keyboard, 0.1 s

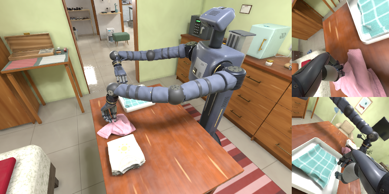R -159 551 896, 9 98 -18, 40 -20 -89, 22, tips 15 28 124, 21 65 125, 4 65 125, -12 66 122, -28 68 109. L -196 627 609, 17 91 -38, 70 -39 -60, 0, tips 15 -41 125, 22 -52 126, 3 -45 125, -13 -47 122, -27 -49 109. Base. Camera 679, 0 60 80, 100 0 0

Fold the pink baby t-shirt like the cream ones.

L> d1 r4
